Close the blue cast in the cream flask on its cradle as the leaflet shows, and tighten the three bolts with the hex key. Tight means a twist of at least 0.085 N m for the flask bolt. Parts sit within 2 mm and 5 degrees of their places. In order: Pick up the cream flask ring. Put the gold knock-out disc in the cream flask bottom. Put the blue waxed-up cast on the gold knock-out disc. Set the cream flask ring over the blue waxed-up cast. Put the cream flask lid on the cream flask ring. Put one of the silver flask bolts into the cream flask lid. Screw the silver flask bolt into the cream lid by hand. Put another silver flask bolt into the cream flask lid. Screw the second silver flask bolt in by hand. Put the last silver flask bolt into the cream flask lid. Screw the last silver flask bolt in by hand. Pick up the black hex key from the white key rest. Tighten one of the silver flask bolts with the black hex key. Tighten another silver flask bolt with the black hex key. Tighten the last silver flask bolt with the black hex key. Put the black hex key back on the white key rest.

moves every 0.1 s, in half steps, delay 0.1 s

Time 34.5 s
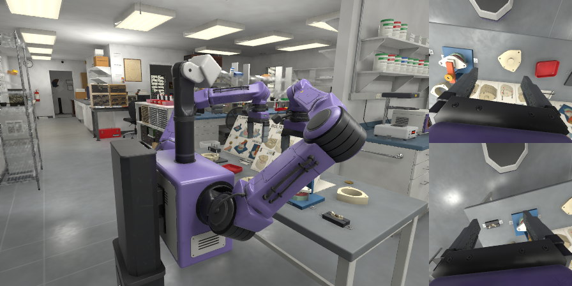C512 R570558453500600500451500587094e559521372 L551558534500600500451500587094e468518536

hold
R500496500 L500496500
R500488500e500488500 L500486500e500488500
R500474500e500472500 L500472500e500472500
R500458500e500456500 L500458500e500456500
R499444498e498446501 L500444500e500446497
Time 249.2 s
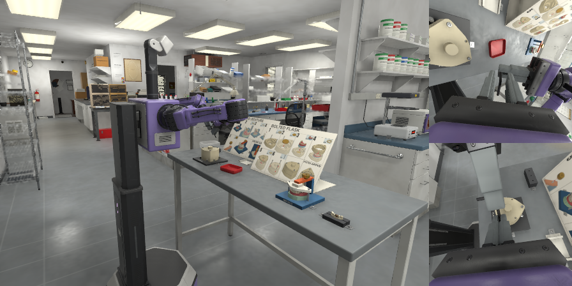C512 R500567626462571560584500554005e523521509 L497559630538571440538429440030e407532710

L497494502
L491486512
L484470525
L475456537
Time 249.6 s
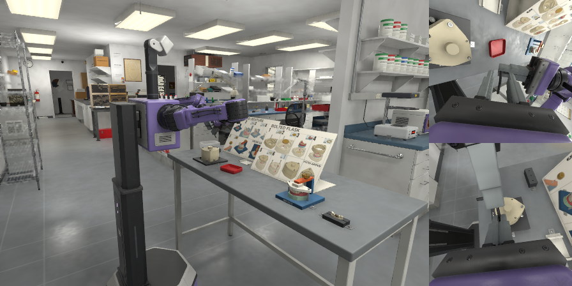C512 R500567626462571560584500554005e523521509 L496558631538571440538429440030e407532710

R507504502498510504500 L466452548
R520514507493532510500e498506494 L459464556e440500510
R538524511487558520500 L451488562
R552534513482580529500 L444518565
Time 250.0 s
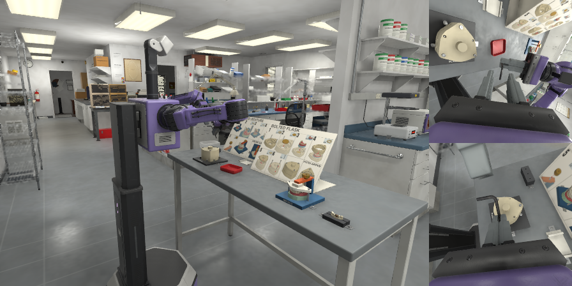C512 R502568626465571562589504545005e523522509 L491552639539571441538429441030e399530711

R564540514480594533500 L440542566
R568542514477602535500 L438562567
R570544512477606535500 L440568563
R571546511475608537500 L443568558
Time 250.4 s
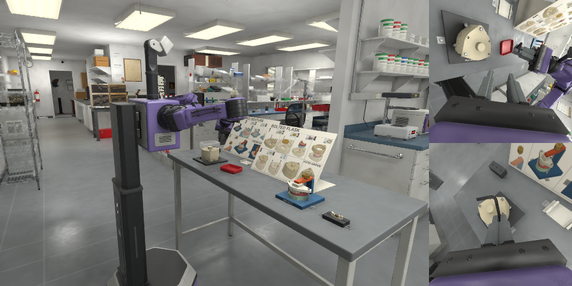C512 R512574628485574566597525494005e523520509 L481558650539570440538429441030e384533712

R571546511475608534500 L452560549
R572546508474608535500 L460548540
R570546507475608534500 L473534528
R569546505477608535500 L484518515
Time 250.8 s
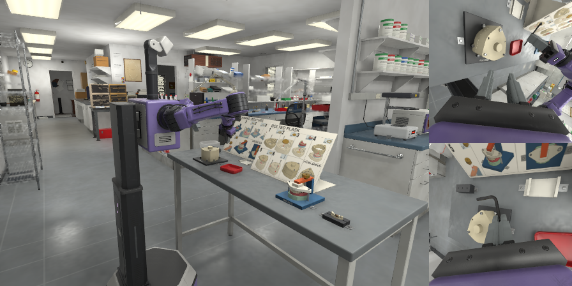C512 R523582630506582557569537438005e524516517 L474567658538570440538429441030e372535709

R566548505475608534500
R564546504474608535500 L498502501
R561544504474608535500
R558542504475608537500
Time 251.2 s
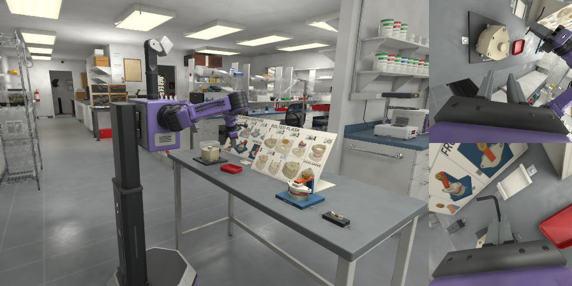C512 R534590631517592536512535407005e526514529 L472569659538571440538429440030e369535709

R557536502475606537500
R554532502477606535500 L500500500
R551532504477604535500
R549538505477602533500
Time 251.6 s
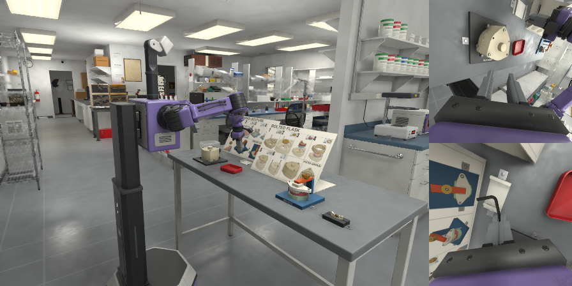C512 R543596631512598513450518415005e527516543 L472569659538571441538429440030e369535709

R539546505481582527500
R524554505488552517500
R511548502
R503532498
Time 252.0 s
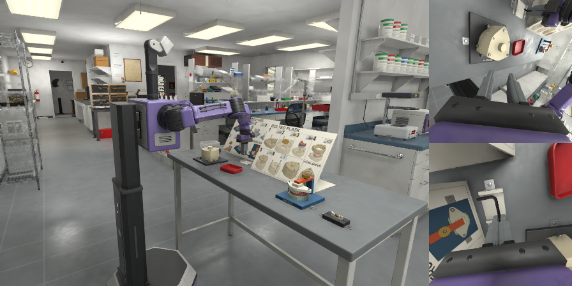C512 R549604632500600500418500443005e526523555 L472569659538571440538429440030e369535709

R500514497500502500500
hold
hold
hold
R499514498
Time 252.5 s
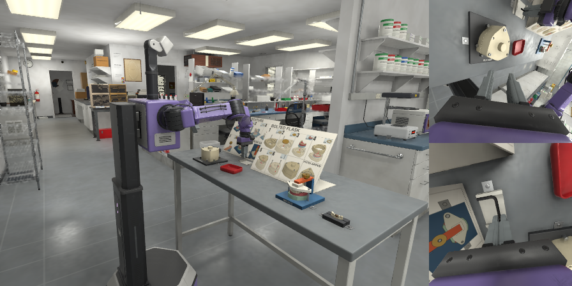C512 R549607632500600500416500445005e526525556 L472569659538571440538429440030e369535709

R498526497
R499534496
R499534496
R499530496
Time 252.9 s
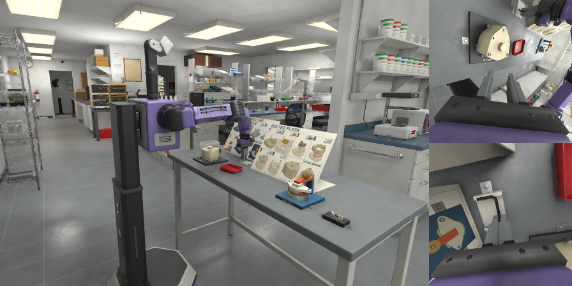C512 R549611632500600500417500445005e526527556 L472569659538571440538429440030e369535709

R499522498
R499514498
hold
hold
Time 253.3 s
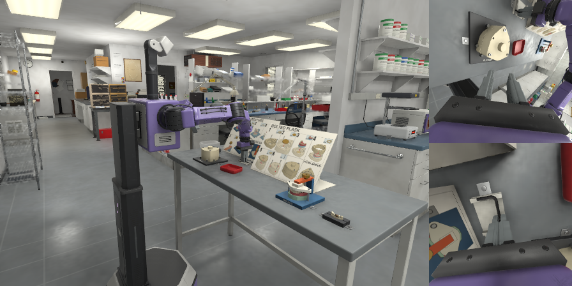C512 R549614631500600500416500445005e526529556 L472569659538571440538429440030e369535709

hold
hold
R500502500500500500525 L500500500
hold
hold
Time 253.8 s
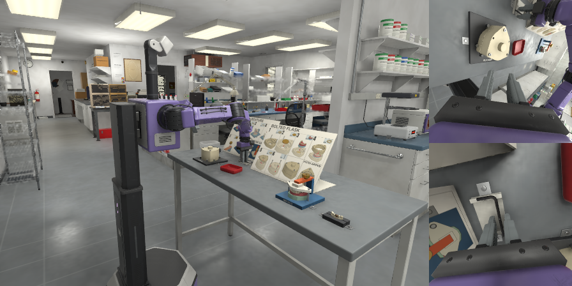C512 R549614631500600500417500445030e526529556 L472569659538571440538429440030e369535709

hold
R500496500
R500480500
R500458500
R500430500
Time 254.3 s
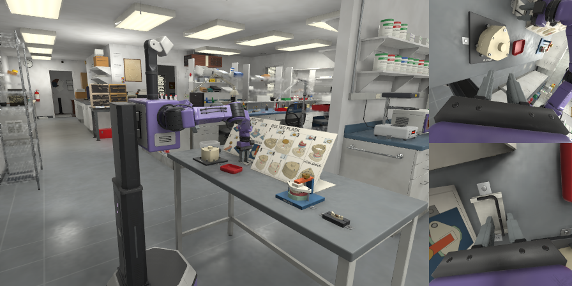C512 R549613631500600500417500445030e526529556 L472569659538571440538429440030e369535709

R499410498
R500400500
R500400500
R500420500
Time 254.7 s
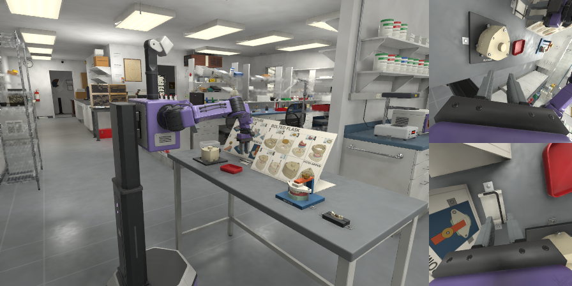C512 R549599631500600500417500445030e526522554 L472569659538571440538429440030e369535709

R500442500
R499468498
hold
hold
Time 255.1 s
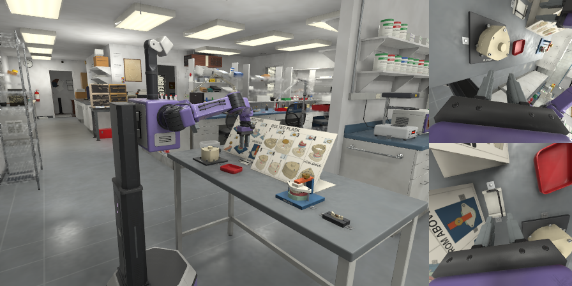C512 R549590631500600500417500445030e525517553 L472569659538571440538429440030e369535709

hold
hold
hold
hold
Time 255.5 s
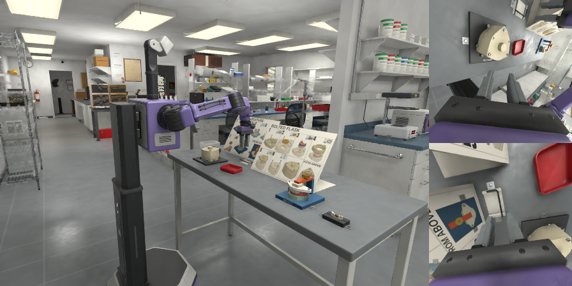C512 R549589631500600500417500445030e525516553 L472569659538571440538429440030e369535709

hold
hold
hold
hold
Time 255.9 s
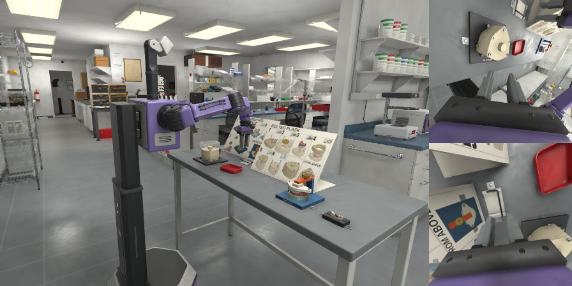C512 R549589631500600500417500445030e525516553 L472569659538571440538429440030e369535709

done
